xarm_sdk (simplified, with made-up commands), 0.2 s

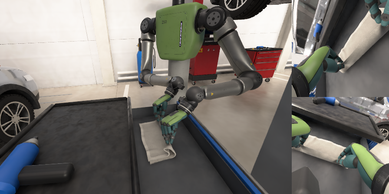R 377 111 764, 29 25 -93, 75 -66 6, 0, tips 15 45 125, 16 61 126, 7 45 63, -10 43 56, -22 42 51. L 491 237 764, 31 22 -93, -74 67 -9, 0, tips 15 -40 125, 16 -55 126, 6 -45 63, -10 -43 56, -22 -42 51. Camera 877 465 1163, -68 -62 -40, -66 75 -4
right.set_servo_cartesian([377.3, 111.0, 763.6, 176.4, -21.9, 50.2])
right.set_gripper_position(0)
right.move_thumb(15.4, 45.2, 124.7)
right.move_index(16.0, 61.0, 125.5)
right.move_middle(6.6, 45.1, 63.0)
right.move_ring(-9.9, 43.1, 55.8)
right.move_little(-22.0, 41.5, 50.6)
left.set_servo_cartesian([491.3, 236.6, 763.5, -174.5, 21.6, -130.1])
left.set_gripper_position(0)
left.move_thumb(14.7, -39.7, 125.2)
left.move_index(16.1, -54.8, 126.4)
left.move_middle(6.3, -44.7, 62.9)
left.move_ring(-10.0, -43.4, 55.9)
left.move_little(-21.9, -41.9, 51.0)

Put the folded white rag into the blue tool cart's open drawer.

right.set_servo_cartesian([362.1, 123.3, 744.3, 176.6, -21.9, 50.2])
right.move_thumb(19.8, 83.6, 102.8)
right.move_index(22.8, 23.4, 105.3)
right.move_ring(-10.0, 42.6, 56.0)
right.move_little(-21.5, 41.3, 50.9)
left.set_servo_cartesian([476.8, 249.4, 744.4, -174.5, 21.6, -130.1])
left.move_thumb(20.9, -80.7, 102.2)
left.move_index(24.9, -13.6, 101.5)
left.move_middle(6.3, -44.5, 63.1)
left.move_ring(-10.3, -43.7, 55.5)
left.move_little(-21.4, -41.3, 51.2)
